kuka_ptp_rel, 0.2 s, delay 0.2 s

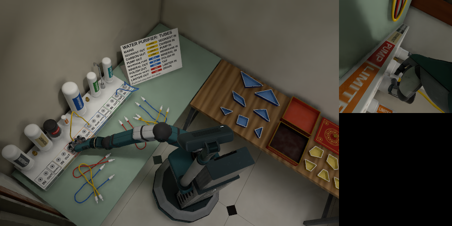R joints -66 47 86 -31 -76, 404 704 80, 84 45 -31, -45 89 6, 2, tips 18 34 106, 19 57 108, 7 45 62. Torso joints 480. Base. Camera -260 534 1580, 38 -26 -89, -37 -92 11

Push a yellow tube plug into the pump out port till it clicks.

PTP_REL {A1 -0.01, A2 0.23, A3 -0.05, A4 -0.17, A5 0.00}
GRIP(0.0)
